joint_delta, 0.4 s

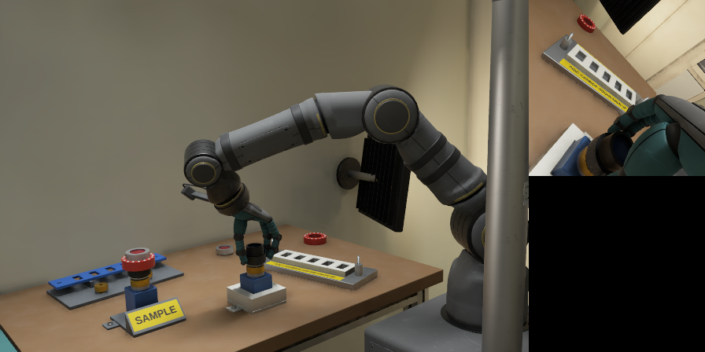R joints -54 33 -4 76 -20 100 143, 369 264 93, 0 0 -100, -3 -100 0, 42, tips 8 11 104, 19 65 106, 4 66 106. Torso joints 472. Base. Camera -455 858 428, 78 -59 -18, -61 -79 -4

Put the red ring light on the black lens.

R517456488450475572426518t504492500i498509499m499510499 B500500500
